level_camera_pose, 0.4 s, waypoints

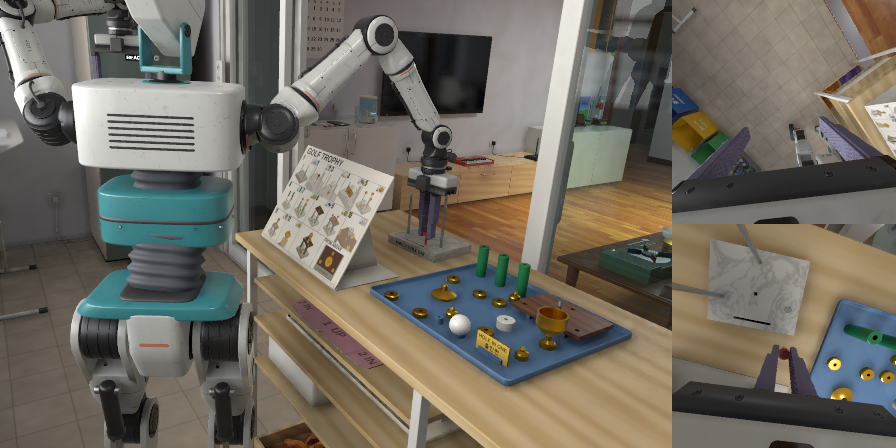R 265 480 1408, 0 100 0, 64 0 -77, 19. L -596 184 1631, 0 100 0, 100 0 4, 128. Base. Camera 567, 1 32 95, 100 -5 0
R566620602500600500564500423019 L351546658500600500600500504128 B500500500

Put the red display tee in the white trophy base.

R570622625500600500553500415000
